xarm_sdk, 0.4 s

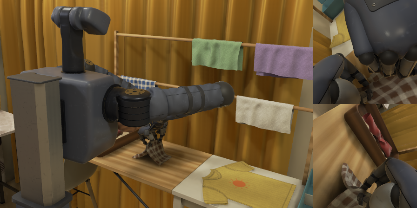R 480 -60 84, 37 -5 -93, 11 99 0, 0, tips 15 40 122, 16 56 124, 7 45 63, -10 43 56, -22 41 51. L 559 -69 84, 5 0 -100, 11 99 0, 0, tips 15 -40 123, 17 -56 124, 7 -45 63, -10 -43 56, -22 -42 51. Base. Camera -715 -689 680, 86 43 -28, 46 -89 4
right.set_servo_cartesian([480.5, -60.0, 84.4, -179.8, 22.0, 173.5])
right.set_gripper_position(0)
right.move_thumb(15.1, 40.4, 122.3)
right.move_index(16.2, 56.3, 123.8)
right.move_middle(6.7, 44.7, 63.2)
right.move_ring(-10.0, 43.4, 55.7)
right.move_little(-21.7, 41.4, 51.2)
left.set_servo_cartesian([558.9, -68.8, 84.3, 179.9, 3.1, 173.6])
left.set_gripper_position(0)
left.move_thumb(15.1, -40.2, 123.2)
left.move_index(16.5, -55.8, 124.2)
left.move_middle(6.9, -44.8, 62.8)
left.move_ring(-10.5, -43.2, 55.8)
left.move_little(-22.0, -41.7, 51.2)
base.move(0.0, 0.0, 0.0)

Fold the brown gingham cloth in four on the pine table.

right.set_servo_cartesian([480.3, -60.4, 113.6, -179.7, 22.0, 173.6])
right.move_thumb(16.2, 50.3, 118.4)
right.move_index(18.2, 46.8, 120.6)
right.move_ring(-10.2, 43.7, 55.4)
right.move_little(-21.4, 41.4, 51.3)
left.set_servo_cartesian([559.4, -68.8, 113.8, 179.9, 3.0, 173.6])
left.move_thumb(17.0, -51.3, 118.9)
left.move_index(18.3, -44.6, 119.9)
left.move_middle(6.9, -44.6, 63.0)
left.move_ring(-10.2, -42.9, 55.7)
left.move_little(-21.6, -41.7, 51.3)
